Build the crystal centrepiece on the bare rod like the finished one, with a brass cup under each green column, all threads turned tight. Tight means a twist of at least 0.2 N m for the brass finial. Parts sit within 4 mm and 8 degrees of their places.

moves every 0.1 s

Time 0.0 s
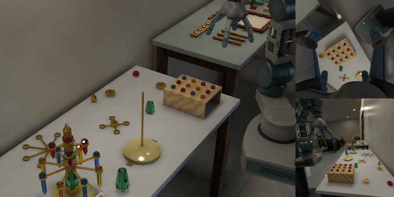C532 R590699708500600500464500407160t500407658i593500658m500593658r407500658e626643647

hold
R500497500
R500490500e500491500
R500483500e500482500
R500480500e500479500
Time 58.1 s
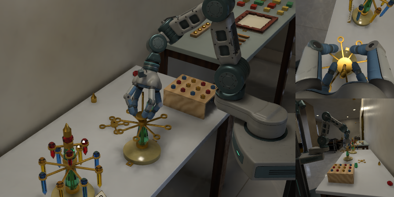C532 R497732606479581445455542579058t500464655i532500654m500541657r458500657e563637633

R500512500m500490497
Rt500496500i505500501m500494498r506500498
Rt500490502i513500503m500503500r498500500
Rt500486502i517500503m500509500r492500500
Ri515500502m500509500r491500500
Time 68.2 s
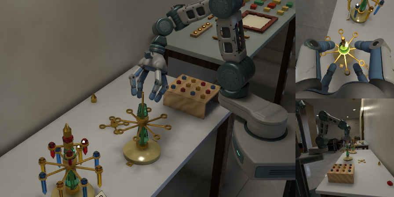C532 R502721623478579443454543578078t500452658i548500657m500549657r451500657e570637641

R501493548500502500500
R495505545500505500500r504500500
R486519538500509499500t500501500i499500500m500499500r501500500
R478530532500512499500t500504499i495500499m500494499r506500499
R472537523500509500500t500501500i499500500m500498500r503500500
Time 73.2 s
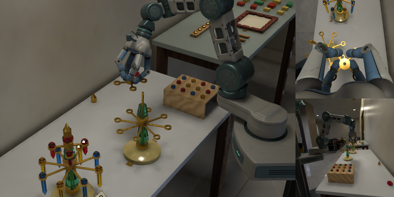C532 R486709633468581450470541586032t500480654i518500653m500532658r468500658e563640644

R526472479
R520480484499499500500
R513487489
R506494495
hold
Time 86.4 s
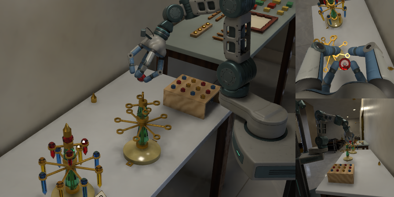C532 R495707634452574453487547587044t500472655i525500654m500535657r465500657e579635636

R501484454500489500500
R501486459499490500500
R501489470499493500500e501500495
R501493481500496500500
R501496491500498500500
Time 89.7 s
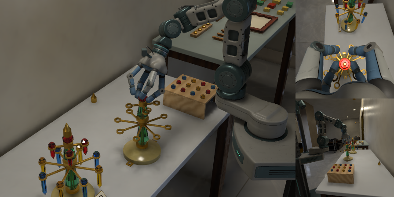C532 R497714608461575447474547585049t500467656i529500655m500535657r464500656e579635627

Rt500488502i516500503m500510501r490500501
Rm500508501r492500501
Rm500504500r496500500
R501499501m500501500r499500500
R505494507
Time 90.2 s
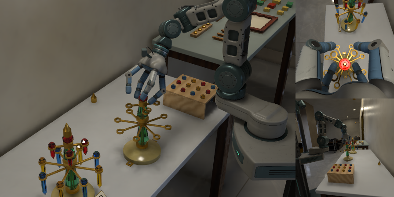C532 R497714608461575447474547585070t500456658i544500658m500545658r455500657e579635627

R510490516500499500500
R514492530501496499500
R515500541502492498500
R513512546503488498500
R509523545504486498500t500506500i494500500m500495500r505500500
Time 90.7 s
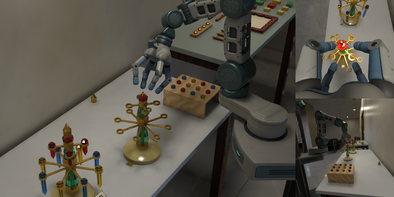C532 R504713624468577445466544583070t500455658i545500658m500545658r455500657e578635636

R505534539505485497500
R503541533505485497500m500495500
R501544524503486498500m500498500r501500500
R500543515502488499500t500505498i493500498m500493498r506500498
R499534507502492500500t500501500i499500500m500498500r502500500
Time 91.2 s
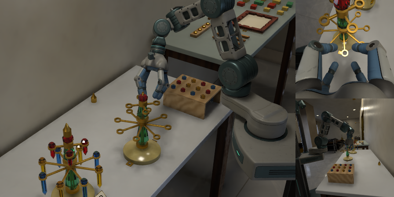C532 R505734640486581443446542573058t500462657i538500657m500539657r460500657e563643653

R500522502501496500500
R500510501501498500500t500498501
hold
R500500500
hold
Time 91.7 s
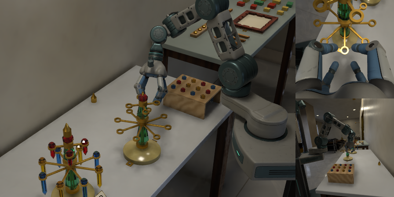C532 R505740641488582444443541571057t500462658i538500658m500538657r461500657e560645655

R500501500
R499509499
R499518497
R499521496
R500518497
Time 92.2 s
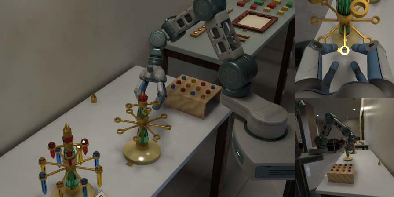C532 R505747640488582444443541571057t500462658i538500658m500538657r461500657e558647656

R500510499
R500503500
hold
Rt500506500i494500500m500494500r505500500
Rt500512500i489500500m500488500r511500500
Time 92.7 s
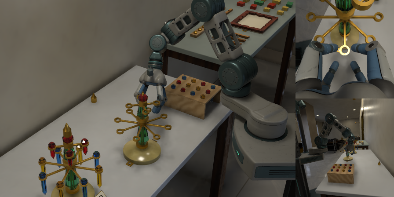C532 R505749640488582444443541572051t500465658i535500658m500535657r464500657e557648657

Ri489500500r511500500
Rt500506500i495500500m500495500r504500500
Rt500499499i500500499m500497500r504500500
Rt500505498i493500497m500496498r503500499
Rt500508497i488500496m500492497r508500497
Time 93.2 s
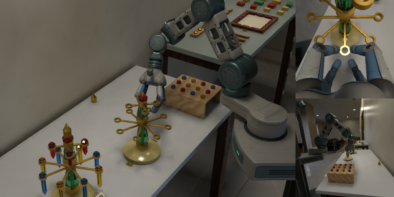C532 R505749640488582444443541572035t500471658i530500658m500525657r473500657e557648657

Rt500510497i486500495m500491496r509500496
Rr507500497
hold
hold
R499500501500499500500
R497500502500498500500
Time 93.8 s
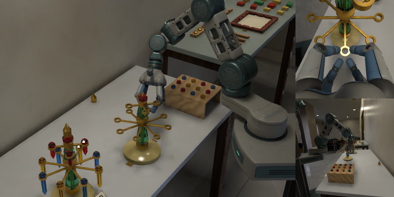C532 R505749639488582444443541571026t500473657i530500658m500518653r481500654e556648656

R496500502500497500500
R497500502500497500500
R498500501
R499500501t500506498i491500497
Rt500502499i497500499
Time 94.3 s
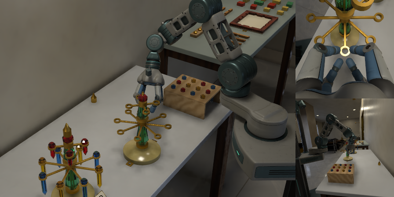C532 R504749640490582443440541569026t500472658i530500658m500518653r481500654e555649657

Rt500499500i501500500m500501500r499500500
Rt500497500i503500500m500503500r497500500
Rt500495500i505500500m500506501r494500501
Rt500490499i510500499m500515502r486500502
Ri508500499m500515503r486500503
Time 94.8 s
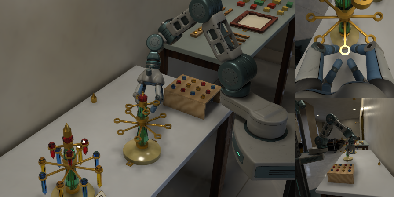C532 R504749640490582443440541569039t500466658i536500658m500524654r475500654e555649657

Rt500495500i503500500m500513503r488500503
Ri499500500m500508502
Rt500501500r496500501
Rt500501500
hold
hold
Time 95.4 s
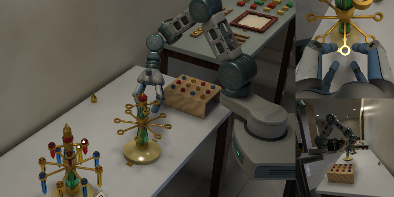C532 R504749640490582443440541569056t500462657i538500658m500537657r463500657e555649657

R502493507
R503485515500502500500
R500481522500508500500
R496482525500513500500
R491487526500515500500m500501500
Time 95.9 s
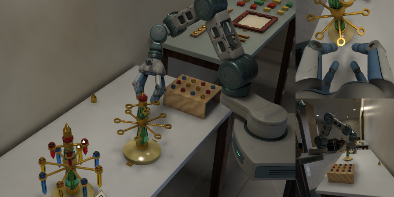C532 R503741650483582445450541577056t500462657i538500658m500537657r462500657e559647659

R486491525500516500500t500498500i502500500m500503500r497500500
R482496522500516500500
R481499520500516500500
R481501519500516501500
R482502517500516501500
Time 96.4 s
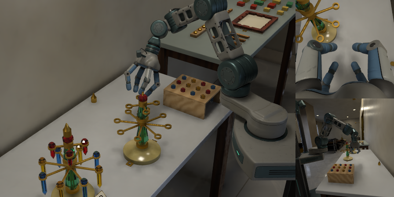C532 R494740660469582452472541587061t500460657i540500658m500540657r460500657e560649661

R482503516500517500500
R482503516500517500500
R482504515501516500500
R482505515501516500500e498501500
R482505514500516501500
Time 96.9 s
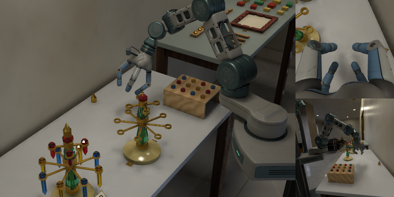C532 R483743670455582464502541591061t500460657i540500658m500540657r460500657e558649661

R483505514500517501500
R482506513501517500500
R482506512501516500500
R483506514501516500500
R483506514500516501500
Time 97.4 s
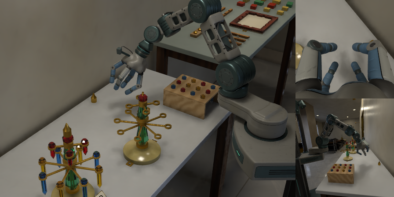C532 R473746678447582480530541586061t500460657i540500658m500540657r460500657e554650660

R482507512500516501500
R482507513500517501500
R482507513501517501500
R483508513501516502500
R483508513500516502500
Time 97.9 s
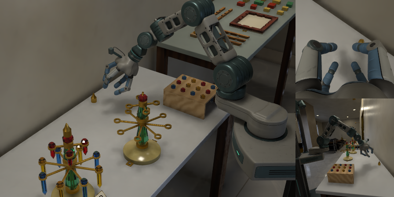C532 R464749684441581495551542575061t500460657i540500658m500540657r460500657e548653657

R482508513500516502500
R482509514501516501500
R481509513501516501500
R481509514501516502500
R481510515501516502500
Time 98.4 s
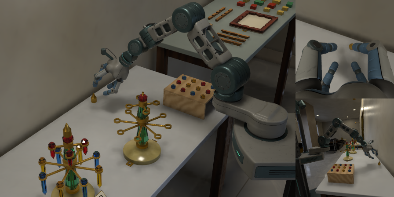C532 R453755693440579514571544555061t500460657i540500658m500540657r460500657e539657654

R480511516501516502500
R479511516502516502500
R480511516502515502500
R482510515501513501500
R486508512501510501500
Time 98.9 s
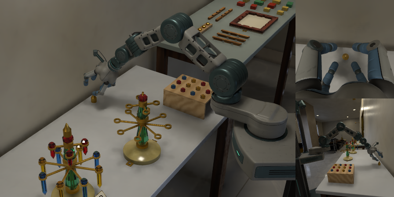C532 R443760702444577531582545535061t500460657i540500658m500540657r459500657e529667651

R490506508501507501500
hold
hold
R500500500
hold
hold
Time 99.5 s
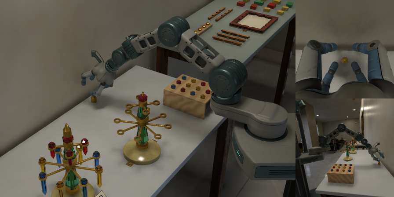C532 R441761704445576534583546532061t500460657i540500658m500540657r459500657e526670650

R498508502
R495517503
R494524503
R496525502
R498520501
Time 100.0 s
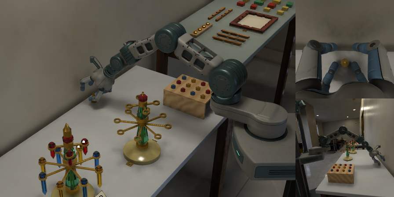C532 R439770705445577534583545532061t500460657i540500658m500540657r459500657e523678652

R499513501t500506500i494500500m500495500r506500500
R500507500t500512500i488500500m500489500r512500500
R500505500t500512500i488500500m500489500r512500500
R500503500t500511500i488500500m500488500r512500500
R500502500t500505500i494500500m500499500r505500500
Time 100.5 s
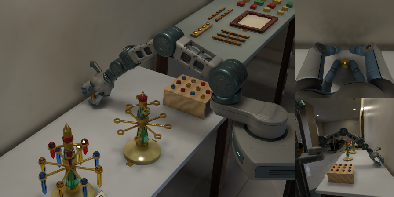C532 R438775705445576534583546532039t500473657i528500658m500530658r470500658e522681652

Rt500502500i498500500m500499500r501500500
R500502500t500501499i497500498m500494498r506500498
Rt500504497i492500496m500489496r510500495
Rt500506497i490500495m500486495r513500494
Rm500487495
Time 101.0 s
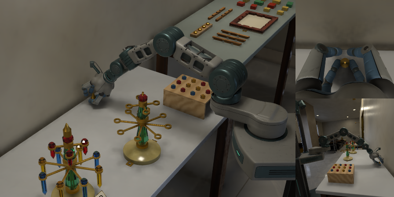C532 R438775705445576534583546532032t500478655i520500655m500529657r472500657e522682652

hold
hold
hold
hold
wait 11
R500490499500499500500
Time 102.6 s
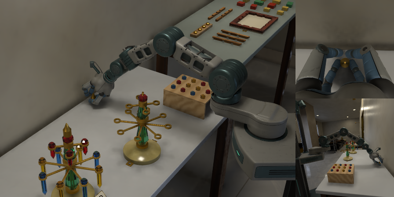C532 R439775705445577534583545532029t500481654i516500653m500529657r473500657e522682652

R502479498500498500500
R506466491500495500500
R512459483500491500500
R516457477500489500500
R519459474500488500500
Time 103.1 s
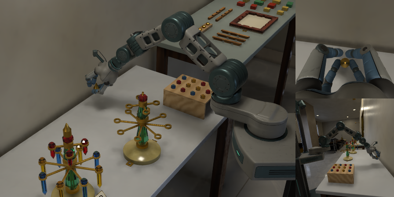C532 R444756697441576526578546543029t500481654i516500653m500529657r473500657e530665650

R519461470500487500500
R520463468499486500500
R520465466499485499500
R520466466500485499500e531474490
R520468464500485500500
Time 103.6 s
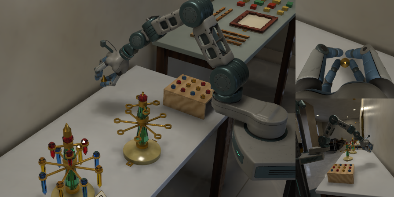C532 R455737679436576511564545562029t500481654i516500652m500529657r473500657e545648644

R521470464499485500500
R519471463499484499500
R519472462499484499500
R519474462499484500500
R519475462500484500500
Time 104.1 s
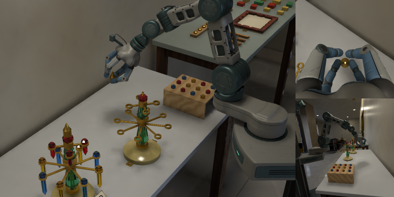C532 R466723659436576492545546577029t500481654i515500652m500529657r473500657e561639636

R519476460500484500500
R519476458499485500500
R520477458499485499500
R520478457500485499500
R520480455500485500500
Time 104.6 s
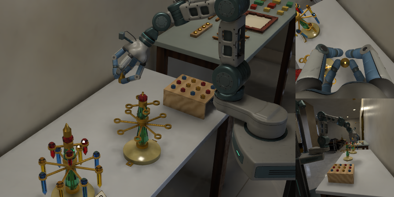C532 R476711636440576476523545586029t500481654i515500652m500529657r473500657e573635628

R519481455499485500500
R519483454499486499500
R519485455500487499500
R519487456500488500500e518501491
R517489461499490500500
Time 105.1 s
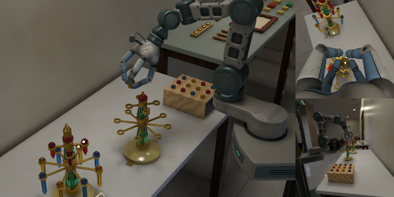C532 R487703613447576463502545589029t500481654i515500652m500529657r473500657e584635621

R513493472499493500500
R509496481500496499500
R504498491500498499500
hold
hold
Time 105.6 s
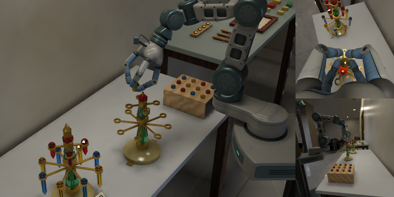C532 R490701606450577460498545589029t500481654i515500652m500529657r473500657e588635618

R500500500
hold
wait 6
R507500503
R514500506501500500500
R516502507
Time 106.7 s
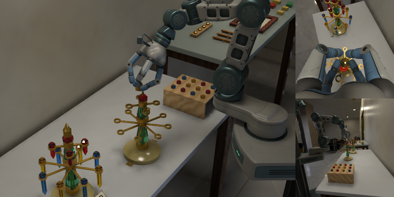C532 R494701608450577460498545589029t500481654i515500652m500529657r473500657e590636618

R513505505
R507507503
R503506501
R500506500
R500506500
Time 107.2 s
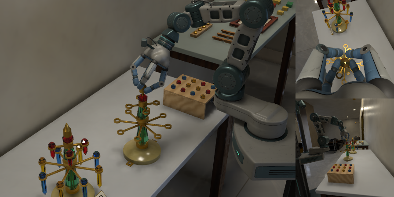C532 R497705609450577460498545589029t500481654i515500652m500529657r473500657e592636618

R500506500
R500506500
Rt500495501i506500502m500493497r506500497
Rt500487502i515500504m500502499r496500499
Rt500482503i521500505m500508500r490500500
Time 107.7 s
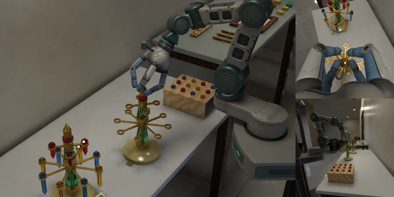C532 R496707609450577460498545589039t500473656i524500655m500531657r470500657e592636618

Rt500486502i518500503m500509500r489500500
Rm500509501r491500501
Rm500504500r496500500
R501499501m500501500r499500500
R506494505
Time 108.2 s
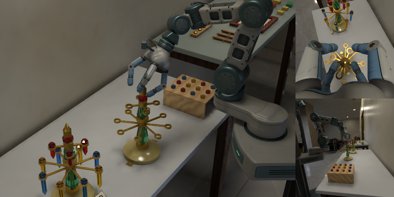C532 R497706609450577460498545589058t500462657i538500657m500539657r461500657e592636618

R511490508502498501500
R511489508507489506500
R508491506512480510500
R506493505517475511500
R505492504520473510500t500505500i495500500m500494500r505500500
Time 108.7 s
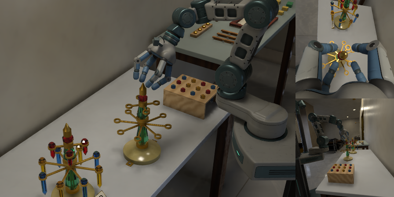C532 R502702613451578461466523591058t500462657i538500657m500539657r461500657e597637619

R505492502521471509500i491500500m500490500r510500500
R505492502522471508500t500505500i496500500m500495500
R505492502522470507500t500505500i496500500m500495500r504500500
R504492501521470506500t500501500
R503492501521470505500t500504499i493500498m500493498r505500498
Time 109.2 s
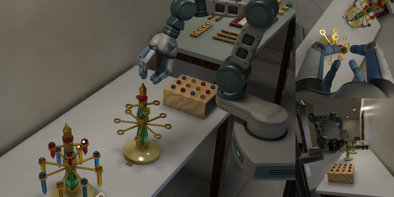C532 R505697614459586469421484560042t500469657i531500657m500530657r469500657e597637619

R503492501520469505500t500501500i499500500m500499500r501500500
R502492500520469504500t500504498i495500498m500495498r505500498
R501492500520468503500t500501500i499500500m500499500r500500501
R500492498519467502500t500503499i495500499m500494498r505500499
R499492497518467502500t500505498i491500497m500491497r508500497
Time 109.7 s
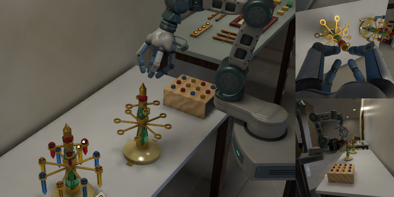C532 R506693614468593479406467496033t500473656i526500656m500524656r474500656e594636619

R498492497517467501500t500499500i501500500m500500501r500500501
R496493496516467500500t500497502i505500502m500506502r495500502
R494496496515466499500m500508503
R493499496515466498500
R492501496514466497500
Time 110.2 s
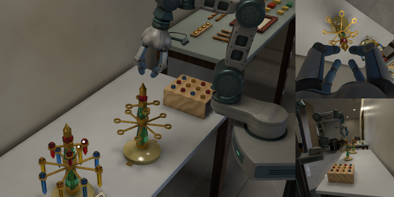C532 R504691613478597489425476439038t500471658i528500657m500528657r472500657e587635617

R492503495512465496500
R493504496510464496500
R494506498509464495500
R495507498508464495500
R495507498507464495500
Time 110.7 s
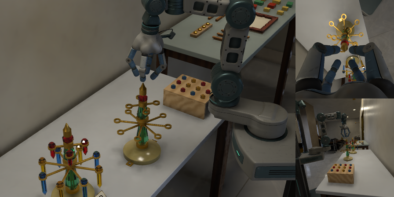C532 R500694611491600496479495402039t500471658i529500657m500529658r471500657e577635613

R496508499505464494500
R497509499504464494500
R497510499502465496500
R498509499501468499500
R499508500501477500500
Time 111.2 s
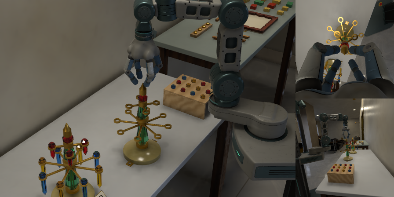C532 R499699611500600500545500411039t500471658i529500657m500529658r471500657e571635613

R500507500500486500500
R500505500500493500500
hold
hold
hold
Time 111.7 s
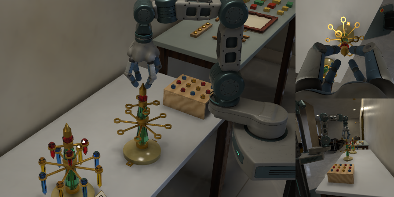C532 R499701611500600500553500415039t500471658i529500657m500529658r471500657e571635614

R500506500
R500513501
R500518501
R500518501
R500514500500500501500
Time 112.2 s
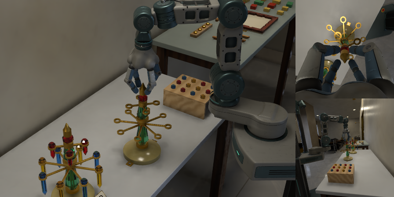C532 R499708611500600500553500415039t500471658i529500657m500529658r471500657e570635614

R500510500
hold
hold
R500500500
Rt500512500i489500500m500488500r512500500
hold
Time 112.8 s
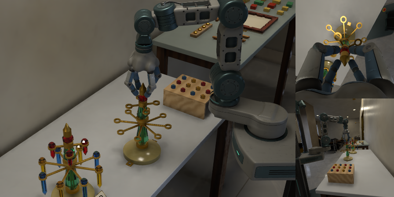C532 R499710611500600500553500415035t500473658i527500657m500527658r473500658e570635614

Rt500513500i488500500m500487500r512500500
Rt500501499i495500500m500499499r500500499
Rt500505497i495500497m500492496r507500496
Rt500509495i490500494m500486493r513500493
hold
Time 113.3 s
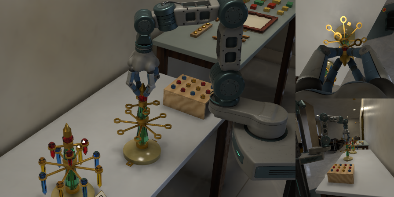C532 R499710611500600500553500415023t500480658i520500658m500522658r478500658e570635614

Rt500508496m500487494
hold
hold
R500500500500522500500t500509496i489500495m500485493r514500494
R500501500500544500500i488500494
R500501500500553500500t500510496m500484492r515500493
